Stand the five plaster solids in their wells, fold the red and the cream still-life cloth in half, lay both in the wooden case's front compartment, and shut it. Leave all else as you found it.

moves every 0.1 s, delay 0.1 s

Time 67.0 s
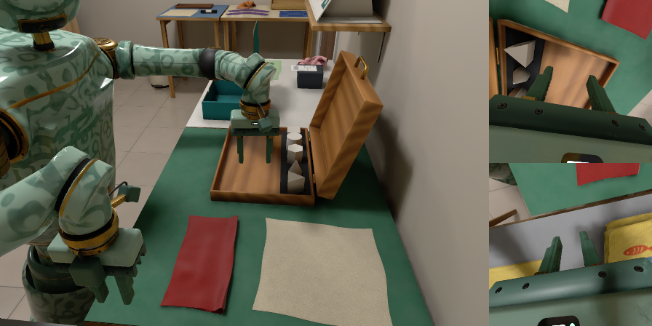C534 R447615327500600500600500490030e388571287 L504618423500600500400500502056e476577489

B518500481
B520500479
B521500477
L500499500 B522500477
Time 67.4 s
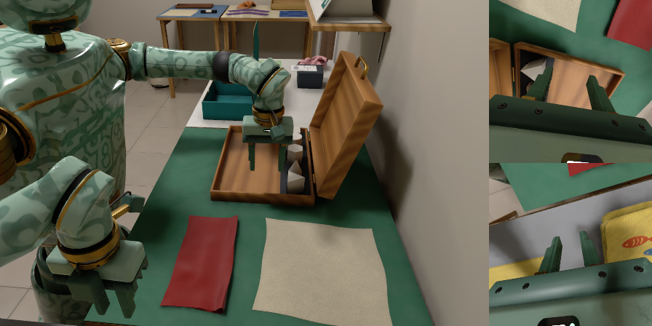C534 R449616321500600500599500485030e388571285 L512618414500600500400500507056e486577482

B523500477
B522500478
B520501479
B517501482
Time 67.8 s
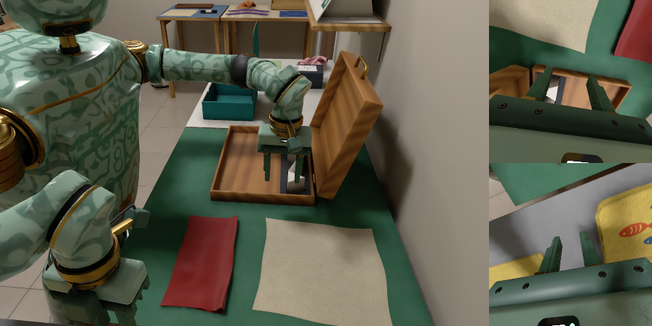C534 R451616314500600500598500478030e387571282 L520618403500600500401500514056e499577473

B514500485
B510500489
B506500493
hold
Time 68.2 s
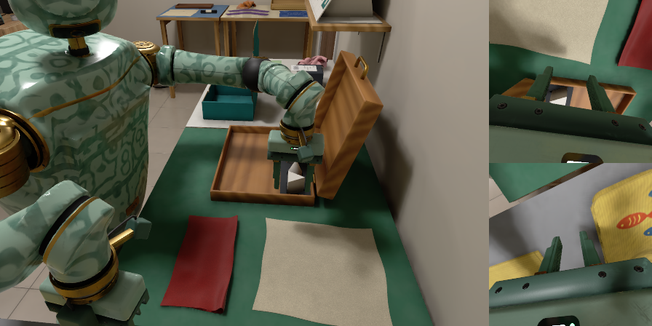C534 R451616310500600500597500474030e387571281 L524618396500600500402500518056e507577466

hold
hold
hold
R512498505 L507507499
R527496510 L516515498
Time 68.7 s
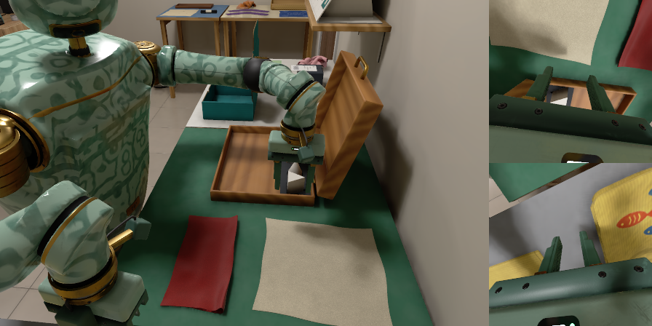C534 R451615310500600500597500474030e387571281 L524618396500600500402500518056e508577465

R544494515500499500500 L527524496
R554493519 L533529494
R561494522499498500500 L531532494
R563497524499498499503 L525531496
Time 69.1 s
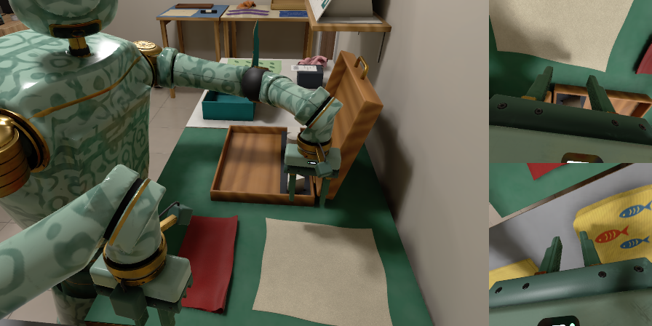C534 R468613316499600500597501475030e407574281 L534627394500600500402499518056e506583460

R564503524500498499500 L516526498
R563509523500498499508 L508519499
R562518523500497499500 L503510500
R560524522500497498508 L501503500
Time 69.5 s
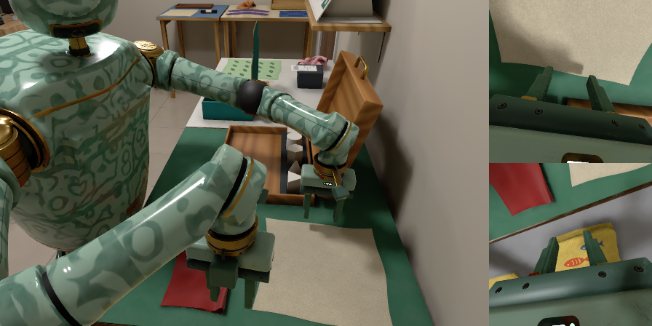C534 R495615326499600500597501478041e435576291 L542638393500600500402500518056e504589455

R558529521499498498500 L500500500
R556532521499498498506
R551532519
R543530516500499498500
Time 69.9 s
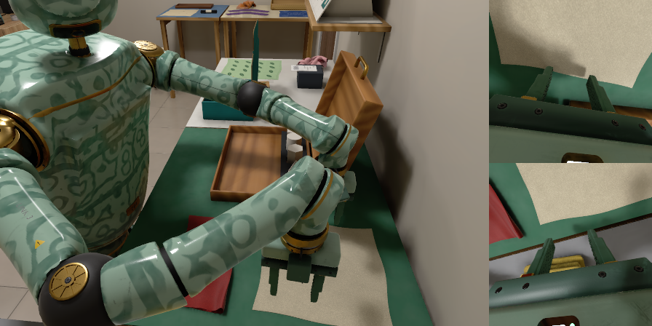C534 R520626335499600500598502481055e455584308 L542639393500600500402500518056e504589455

R528527510
R513523505
R505513501
hold
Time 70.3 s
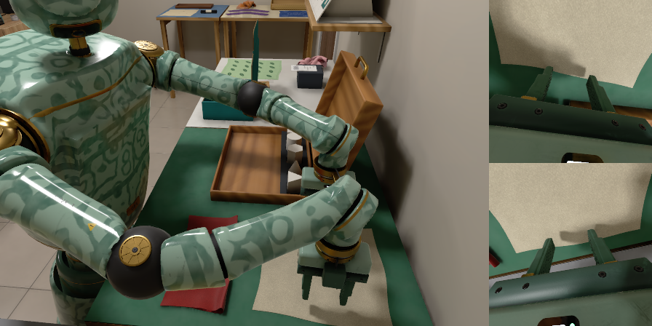C534 R533638340499600500598501482055e463589322 L542639393500600500402500518056e504589455

hold
hold
hold
hold
hold
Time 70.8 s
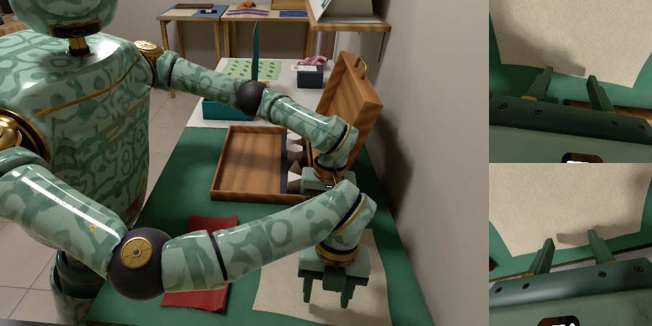C534 R533639340500600500598500482055e463590323 L542639393500600500402500518056e504589455

R500499500
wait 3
R498503494 L499504499
R496508489500501500500 L499510499
R496512491 L499512498
R498512496 L499510498500501500500
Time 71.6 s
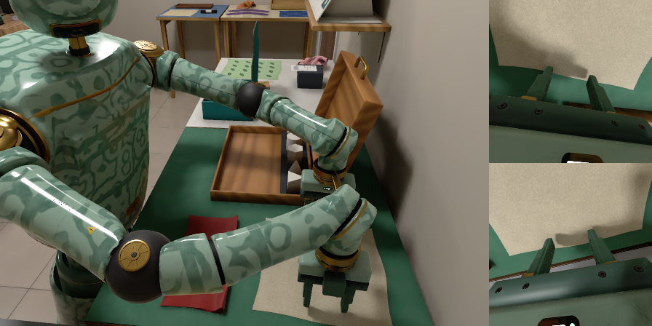C534 R533641337500600500598500481055e462591322 L542641393500600500402500518056e503590454

R499508500 L499506499
hold
hold
hold
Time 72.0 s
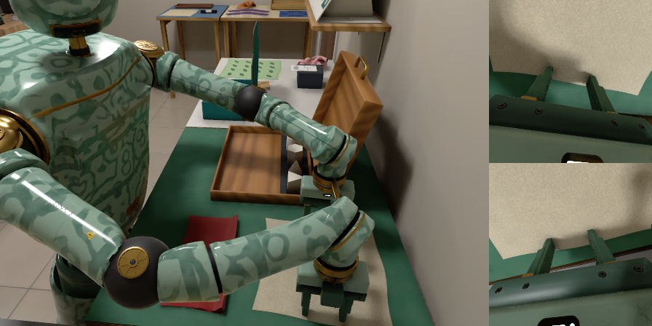C534 R532644336500600500598500481055e462592321 L542644392500600500402500519056e503592453

hold
R500501500 L500501500
R500502500 L499503500
L499504500
R499503500 L500503500
